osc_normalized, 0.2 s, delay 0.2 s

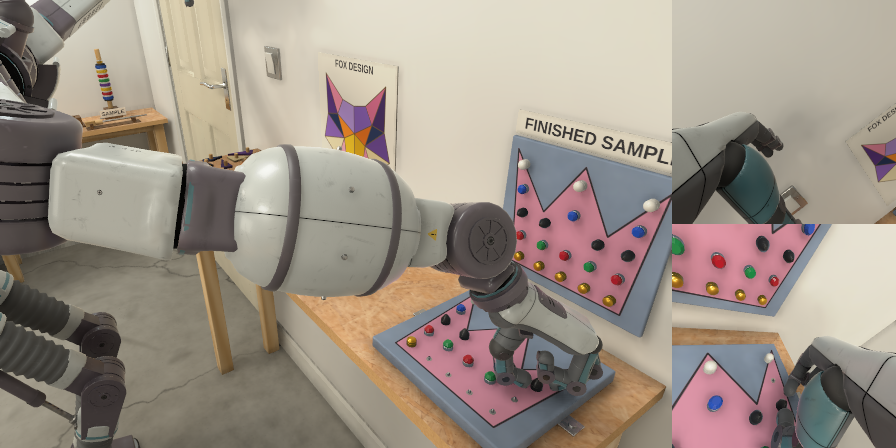R 676 -857 867, -1 0 -100, 77 -63 -1, 9, tips 23 37 134, 26 78 136, 9 55 84. L 561 94 1345, 36 3 -93, -93 1 -36, 119, tips 22 14 152, 30 -130 154, 6 -130 154. Base. Camera 249 -1147 1346, 39 80 -46, 89 -45 -3

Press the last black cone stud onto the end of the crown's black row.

[0.001, 0.014, 0.035, 0.000, 0.000, 0.000, 1.00, 0.000, 0.000, 0.000, 0.002, -0.022, 0.001, 0.000, 0.000, 0.000, 0.000, 0.000, 0.000, 0.000, 0.000, 0.000, -1.00, 0.000, 0.000, 0.000, 0.000, 0.000, 0.000, 0.000, 0.000, 0.000, 0.000, 0.000, 0.000]
